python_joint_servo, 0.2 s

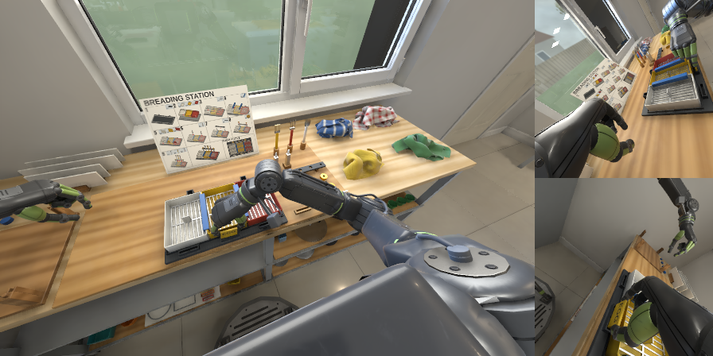R joints 38 30 -49 119 69 -74 -26, 353 -1 877, 4 11 -99, 0 99 12, 29, tips 15 17 124, 15 76 126, 6 45 63, -10 43 55, -22 42 51. L joints 107 78 -114 94 136 -47 -60, 482 336 979, 14 -22 -97, -56 79 -26, 9, tips 15 -30 125, 16 -64 125, 6 -43 74, -10 -40 66, -21 -39 60. Torso joints 406. Base. Camera 96 -25 1372, 62 -23 -75, -35 -94 0
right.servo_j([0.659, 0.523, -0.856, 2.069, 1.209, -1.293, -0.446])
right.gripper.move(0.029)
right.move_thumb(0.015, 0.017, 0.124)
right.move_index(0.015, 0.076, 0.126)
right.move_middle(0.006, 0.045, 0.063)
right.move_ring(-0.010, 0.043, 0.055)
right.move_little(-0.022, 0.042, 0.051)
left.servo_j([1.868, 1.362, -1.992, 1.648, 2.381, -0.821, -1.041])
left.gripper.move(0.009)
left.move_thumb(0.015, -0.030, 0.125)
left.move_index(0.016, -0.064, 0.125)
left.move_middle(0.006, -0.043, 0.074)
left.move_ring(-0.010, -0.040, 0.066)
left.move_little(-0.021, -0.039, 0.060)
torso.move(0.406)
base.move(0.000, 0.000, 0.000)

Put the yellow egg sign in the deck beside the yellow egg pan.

right.servo_j([0.652, 0.529, -0.856, 2.068, 1.208, -1.287, -0.453])
right.gripper.move(0.013)
right.move_thumb(0.016, 0.035, 0.121)
right.move_index(0.017, 0.058, 0.122)
left.servo_j([1.868, 1.363, -1.992, 1.649, 2.380, -0.820, -1.040])
left.move_middle(0.006, -0.044, 0.074)
